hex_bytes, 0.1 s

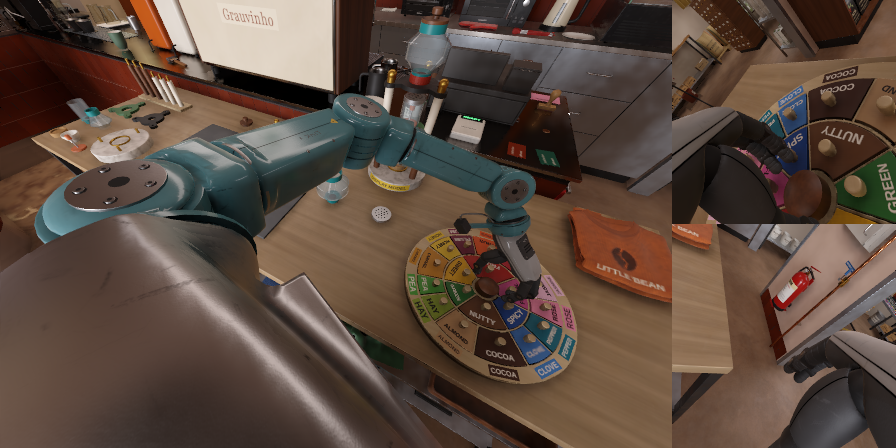R 490 320 -274, 0 100 0, 95 0 31, 96, tips 15 -12 123, 21 106 124, 4 106 125. L 346 465 206, 0 100 0, -59 0 80, 56, tips 15 -11 124, 24 -82 125, 6 -82 125. Base. Head 52 52. Camera 522, 0 78 62, 100 0 0

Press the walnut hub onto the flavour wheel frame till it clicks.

8008008008008008000008008008008008008008008008008477DC7218008008006E2800800800800800800800800800800800800800800
